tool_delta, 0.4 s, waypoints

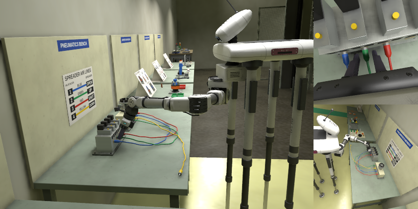R -235 547 1374, -45 89 6, 14 0 99, 34. Base. Camera 1420, -1 26 97, 100 5 0

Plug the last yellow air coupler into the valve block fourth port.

R418436405518499463500 B500500500
